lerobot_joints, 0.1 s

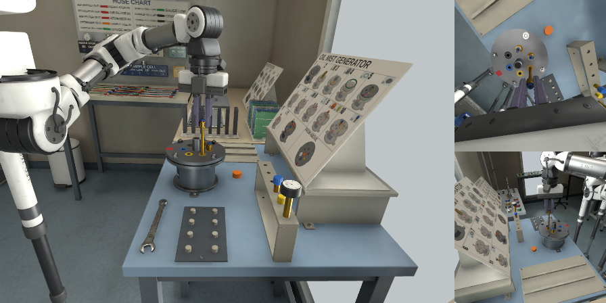R joints -72 108 65 120 61 101 62, 601 40 1043, 0 0 -100, 88 -47 0, 14. Torso joints 574. Camera 485 -579 1237, 26 88 -40, 96 -26 5
{"j1.pos": -71.6, "j2.pos": 108.1, "j3.pos": 65.0, "j4.pos": 120.2, "j5.pos": 61.5, "j6.pos": 101.1, "j7.pos": 62.3, "grip.pos": 13, "t1.pos": 574.4}

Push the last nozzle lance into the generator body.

{"j1.pos": -71.6, "j2.pos": 107.8, "j3.pos": 65.4, "j4.pos": 120.6, "j5.pos": 61.9, "j6.pos": 100.7, "j7.pos": 62.2, "grip.pos": 0, "t1.pos": 574.3}
